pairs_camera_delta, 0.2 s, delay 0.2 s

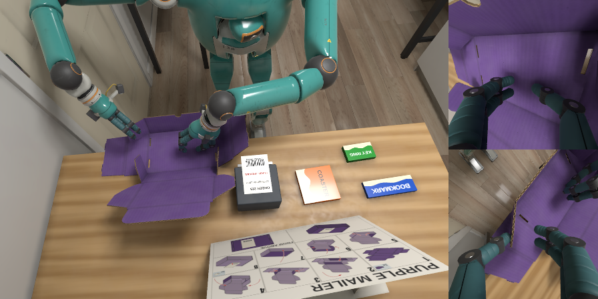R -295 -61 858, 47 55 70, 64 34 -69, 37, tips 0 -29 146, 12 26 147, -12 26 146. L -102 -7 865, -41 44 80, 91 14 39, 28, tips 0 22 145, 12 -23 147, -12 -23 147. Base. Camera 789, -8 -44 -89

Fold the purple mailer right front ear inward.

R: position x=+31 y=+12 z=-12 rotation rx=-5.0 ry=-6.4 rz=-13.7 grip=-3 thumb thumb_x=+0 thumb_y=+3 thumb_z=+0 index index_x=+0 index_y=+0 index_z=+0 middle middle_x=+0 middle_y=+1 middle_z=+1 | L: position x=+2 y=+5 z=+11 rotation rx=+0.4 ry=+0.0 rz=-0.2 grip=+20 thumb thumb_x=+0 thumb_y=+19 thumb_z=+4 index index_x=+0 index_y=+0 index_z=+0 middle middle_x=+0 middle_y=+0 middle_z=+0 | base forward=+0 left=+0 turn_left=+0.0
